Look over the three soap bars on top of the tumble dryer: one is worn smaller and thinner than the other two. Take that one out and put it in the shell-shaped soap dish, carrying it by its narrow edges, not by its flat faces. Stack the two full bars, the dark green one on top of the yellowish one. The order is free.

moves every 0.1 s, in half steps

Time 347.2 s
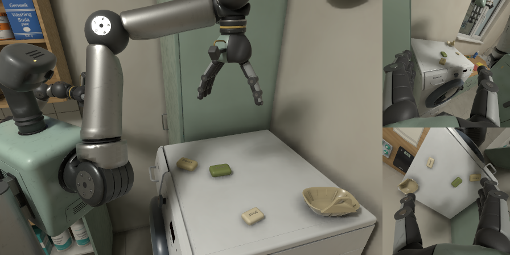C527 R523548388500600500413500550126t500425645i523574647m500574647r477574647e450509391 L408579470594511467470475408126t500576645i523426647m500426647r477426647e287623474

R500500496 L500498496
Ri500503499r500503499
Ri500511495r500511495
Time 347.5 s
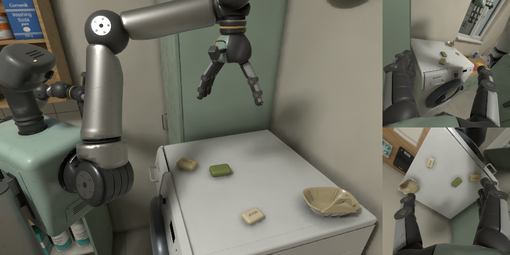C527 R523548388500600500413501550126t500425645i523575646m500574647r477575646e450509391 L408579470594511467470475408126t500576645i523426647m500426647r477426647e287623474

Ri500517491r500517491
Ri500521487r500521487
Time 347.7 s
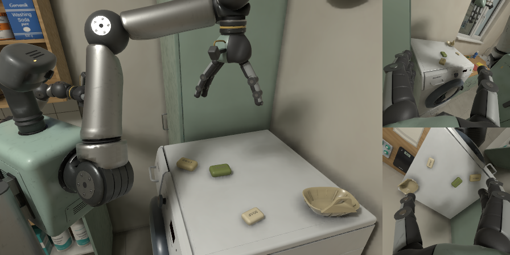C527 R523548388500600500413501550126t500425645i523586641m500574647r477586641e450509391 L408579470594511467470475408126t500576645i523426647m500426647r477426647e287623474

Ri500517489r500517489
Ri500511492r500511492
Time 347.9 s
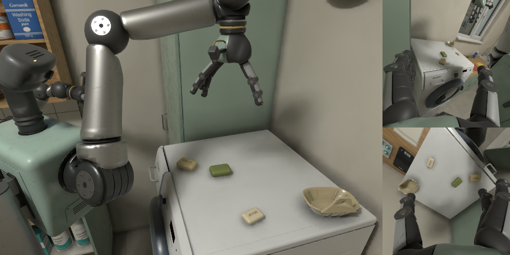C527 R523548388500600500413501550126t500424645i523597634m500574647r477597634e450509391 L408579470594511467470475408126t500576645i523426647m500426647r477426647e287623474

Ri500508494r500508494
hold
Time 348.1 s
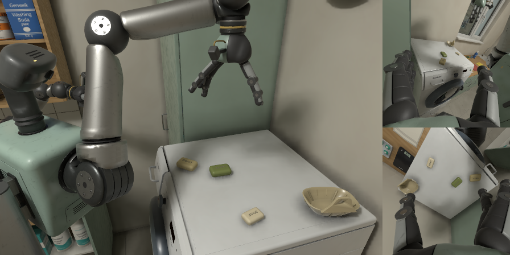C527 R523548388500600500413501550126t500424645i523600631m500574647r477600631e450509391 L408579470594511467470475408126t500576645i523426647m500426647r477426647e287623474

hold
R504504486497498502500t500504500m500496500
R509512472491492505500t500507500m500493500
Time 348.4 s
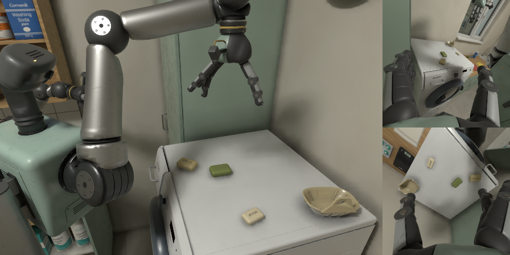C527 R524548387500600498413501550126t500425645i523603629m500573647r477603629e450509392 L408579470594511467470475408126t500576645i523426647m500426647r477426647e287623474

R519526457487486510500t500510500m500490500
R528540447484482512500t500511500m500490500
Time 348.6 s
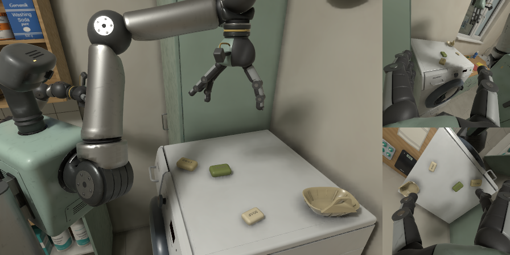C527 R525551383497600494411500545118t500431645i523603629m500566647r477603629e452509391 L407579470594511467470475408126t500576645i523426647m500426647r477426647e287623474

R534552446484478512500t500509500m500490500e548496475
R537558451484476512500t500508499m500490499e547482429
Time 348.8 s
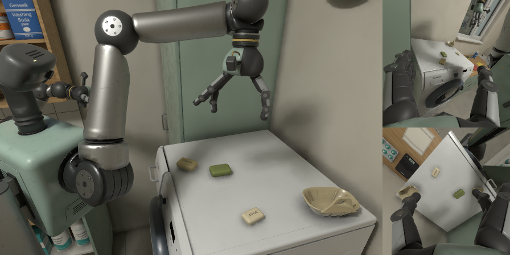C527 R529556378493599487408498538105t500437646i523603629m500560647r477603629e457509389 L408579470594511467470475408126t500576645i523426647m500426647r477426647e287623474

R537564456483474510500t500506499m500489499e546476400
R536570463486472508500t500506500m500496500e544484404
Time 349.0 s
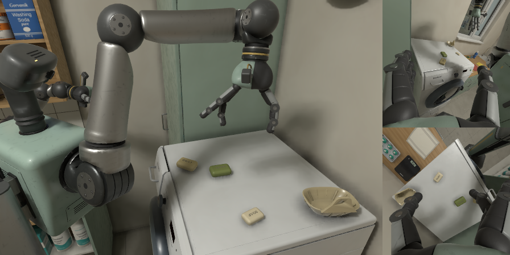C527 R533563373490598480404496529095t500441645i523603629m500553646r477603629e462506378 L408579470594511467470475408126t500576645i523426647m500426647r477426647e287623474

R540578473488470507500t500507500m500496500e537494433
R543586482490468506500t500500501m500496500e527500462
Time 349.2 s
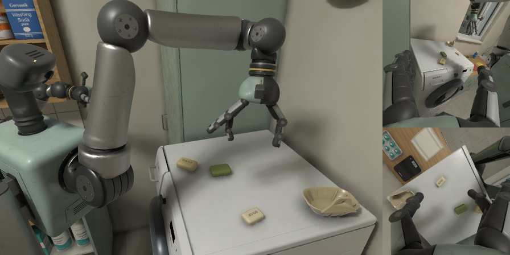C527 R537572369490596475402494519090t500444645i523603629m500552647r477603629e466506370 L408578469594511467470475408126t500576645i523426647m500426647r477426647e287623474

R538590490490466503500t500501501i500498502m500488500r500498501e524504482
R534592495492466502500t500499499i500499500m500499500r500499500e525506491
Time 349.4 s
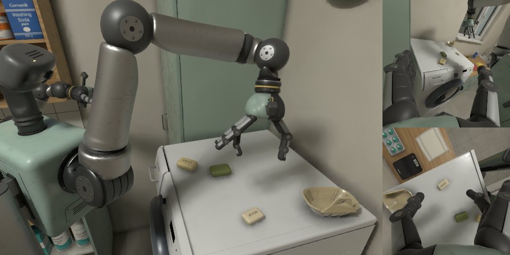C527 R542582368491595470400493506086t500444646i523603629m500547646r477602629e469506368 L408579470594511467470475408126t500576645i523426647m500426647r477426647e287623474

R528592496494466501500t500504499e523506501
R521596497496466500500t500505499i500501499r500502499e522506506
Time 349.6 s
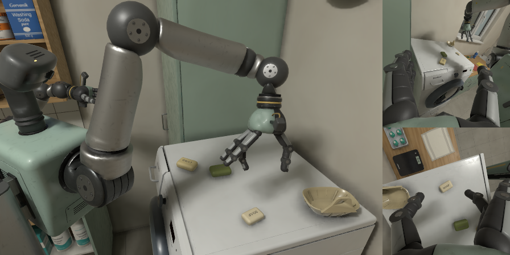C527 R545592369494594466401492494084t500445645i523600632m500547647r477601630e471507368 L408579470594511467470475408126t500576645i523426647m500426647r477426647e287623474

R513596499495466499500i500504496r500501500e513508518
R502594503495466496500i500504496e502506531
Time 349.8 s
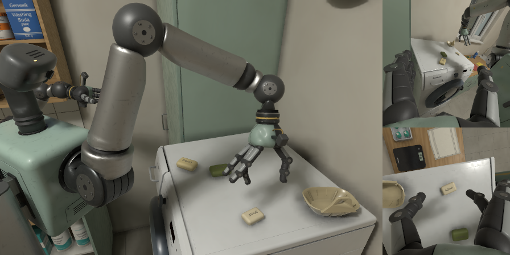C527 R547603369499593464402492482083t500447645i523600632m500549646r477603628e473508370 L408579470594511467470475408126t500576645i523426647m500426647r477426647e287623474

R490590506496466493500i500504496e489504541
R478580506499468489500e477502545
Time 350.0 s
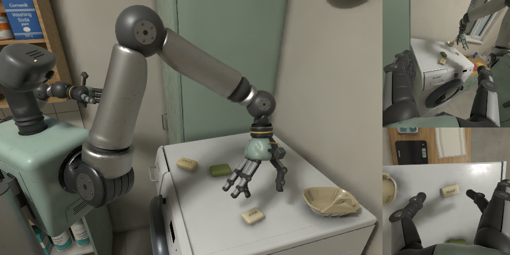C527 R547613370506592462405493469083t500448645i523600632m500549646r477603629e472508374 L408579469594511467470475408126t500576645i523426647m500426647r477426647e287623474

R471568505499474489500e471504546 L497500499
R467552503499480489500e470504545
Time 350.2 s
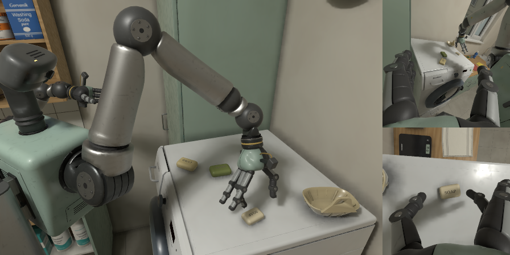C527 R544621371513592462409497460083t500448645i523600632m500549646r477602629e469509379 L408579470594511467470475408126t500576645i523426647m500426647r477426647e287623474

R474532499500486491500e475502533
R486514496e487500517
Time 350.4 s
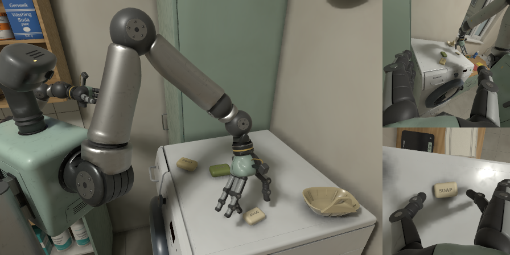C527 R541625371518591463411499455083t500448645i523600632m500549646r477602630e466509383 L408579470594511467470475408126t500576645i523426647m500426647r477426647e287623474

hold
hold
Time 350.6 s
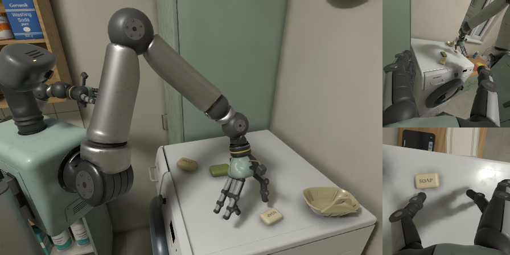C527 R540625371519591463411500454083t500448645i523600632m500549646r477602630e466509384 L408579470594511467470475408126t500576645i523426647m500426647r477426647e287623474

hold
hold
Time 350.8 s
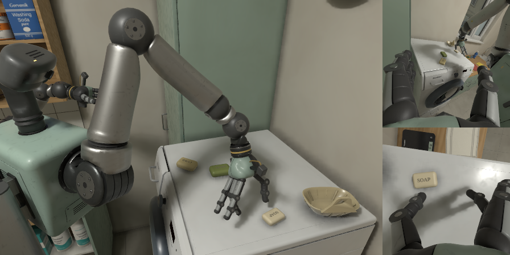C527 R541625371519591463411500454083t500448645i523600632m500549646r477602630e466509383 L408579470594511467470475408126t500576645i523426647m500426647r477426647e287623474

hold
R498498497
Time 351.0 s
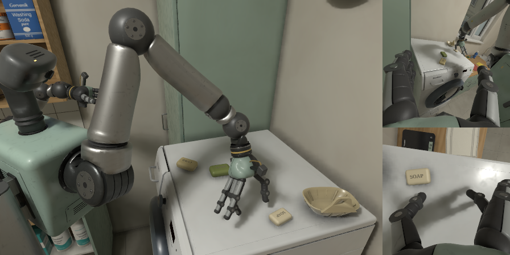C527 R541625371519591463411500454083t500448645i523600632m500549646r477602630e466509383 L408579470594511467470475408126t500576645i523426647m500426647r477426647e287623474

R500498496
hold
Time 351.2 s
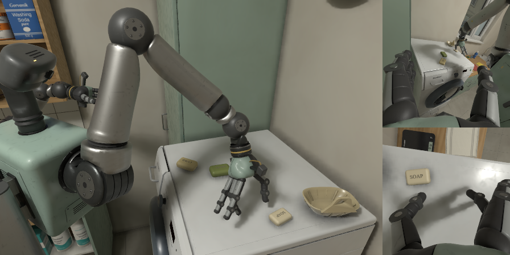C527 R540625371519591463411500454083t500448645i523600632m500549646r477602630e466509383 L408579470594511467470475408126t500576645i523426647m500426647r477426647e287623474

hold
R521496497500494500500e504508516
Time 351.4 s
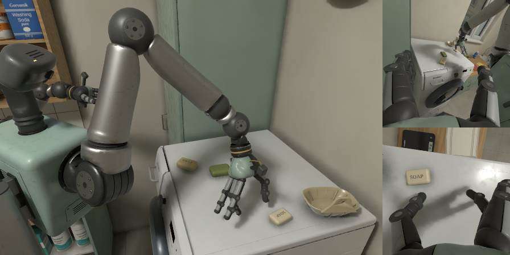C527 R541625371519591463411500454083t500448645i523600632m500549646r477602630e466509383 L408579470594511467470475408126t500576645i523426647m500426647r477426647e287623474

R545490495500486500500e511516531
R566486495500480500500e518522540
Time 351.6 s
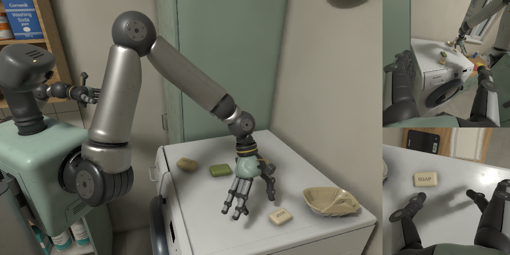C527 R547624370521591464414500448083t500448645i523600632m500549646r477602630e467510386 L408579470594511467470475408126t500576645i523426647m500426647r477426647e287623474

R576486496500478500500e525526543
R569488495500482500500e526526538
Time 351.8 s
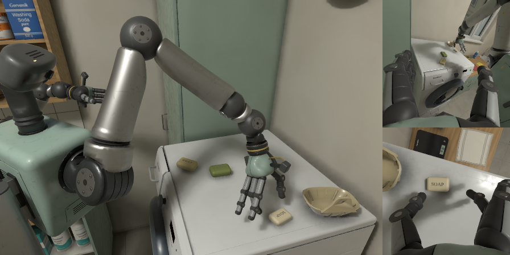C527 R555622370524591466419499442083t500448645i523600632m500549646r477602630e470513391 L408579470594511467470475408126t500576645i523426647m500426647r477426647e287623474

R553490495502486499500e520520528
R528494496502492499500e511512515
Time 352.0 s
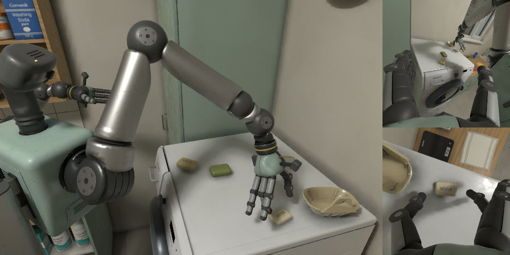C527 R561622370525591467422500438083t500448645i523600632m500549646r477602630e472515394 L408579470594511467470475408126t500576645i523426647m500426647r477426647e287623474

R507496496
hold
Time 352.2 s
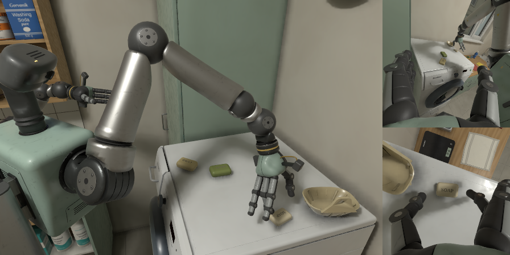C527 R561622370525591467422500438083t500449645i523600632m500549646r477602630e472516394 L408579470594511467470475408126t500576645i523426647m500426647r477426647e287623474

hold
hold
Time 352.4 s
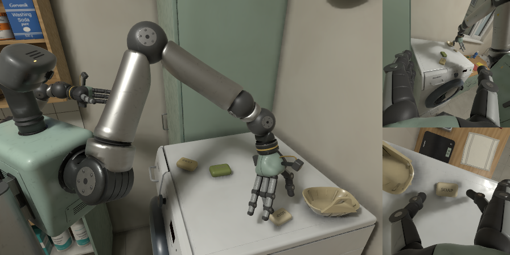C527 R561621370526591467422500438083t500449645i523600632m500549646r477602630e472516394 L408579470594511467470475408126t500576645i523426647m500426647r477426647e287623474

hold
R501516495500498500500e507512517
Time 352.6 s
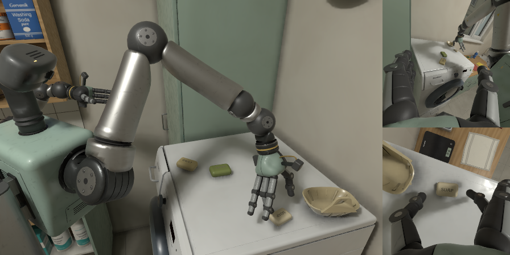C527 R561622370526591468422500438083t500448645i523600632m500549646r477602630e472516394 L408579470594511467470475408126t500576645i523426647m500426647r477426647e287623475

R504532491e515522531
R504542491499498498500
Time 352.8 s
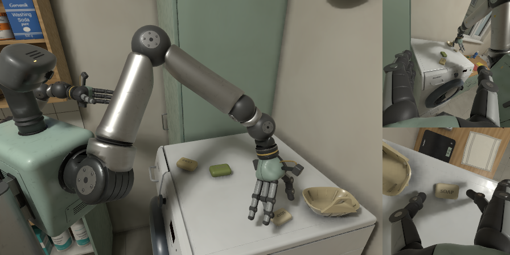C527 R561626369526591467422500437083t500448645i523600632m500549646r477602630e474518397 L408579470594511467470475408126t500576645i523426647m500426647r477426647e287623475

R501544495
R500538496
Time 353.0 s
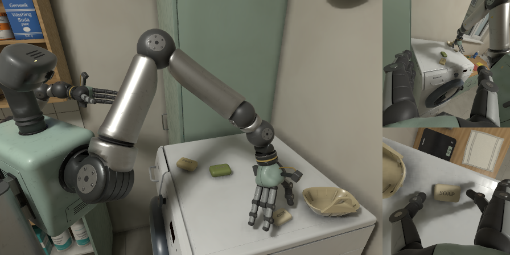C527 R561631369526591467423500437083t500448645i523600632m500549646r477602630e476520399 L408579470594511467470475408126t500576645i523426647m500426647r477426647e287623474

R500526496
R501512497
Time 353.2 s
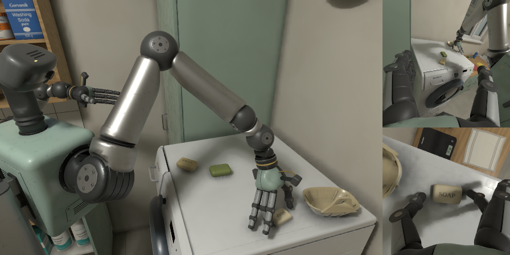C527 R562633369526591467423500437083t500449645i523600632m500549646r477602630e478522400 L408579470594511467470475408126t500576645i523426647m500426647r477426647e287623474

R499504498
hold
hold
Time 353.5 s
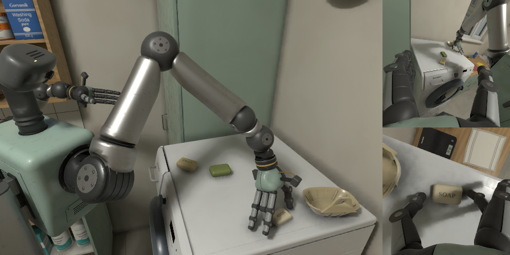C527 R561634369527591467423500437083t500449645i523600632m500549646r477602630e478522400 L408579470594511467470475408126t500576645i523426647m500426647r477426647e287623474

Rt500510500i500502498m500491500
Rt500515500
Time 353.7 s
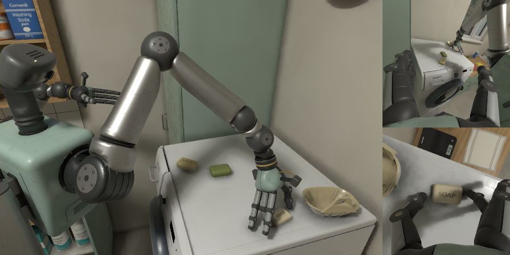C527 R561634369527591467423500437075t500452645i523600632m500545646r477602630e478522400 L408579470594511467470475408126t500576645i523426647m500426647r477426647e287623474

Rt500514500m500491500
Rt500512500i500503497m500492500
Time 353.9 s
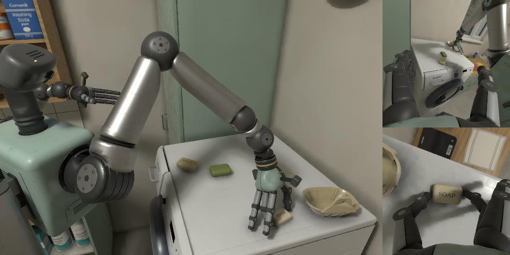C527 R562634369527591467423500437062t500461645i523599632m500540646r477602630e478522400 L408579470594511467470475408126t500576645i523426647m500426647r477426647e287623474

Rm500493500
Rt500511499m500492500
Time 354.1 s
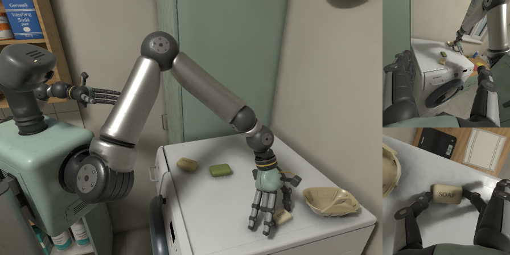C527 R562634369527591467423500437060t500463645i523598633m500540647r477602630e478522400 L408579470594511467470475408126t500576645i523426647m500426647r477426647e287623474

Rt500514498
Rt500515497
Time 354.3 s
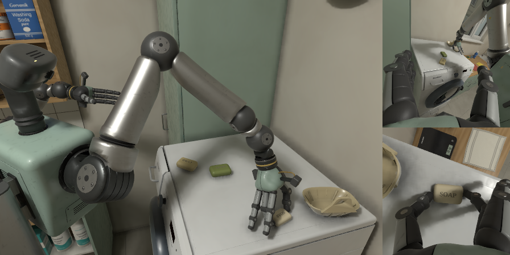C527 R562634369527591467423500437058t500465645i523598633m500542647r477602630e478522400 L408579470594511467470475408126t500576645i523426647m500426647r477426647e287623474

Rt500515497
Rt500515497
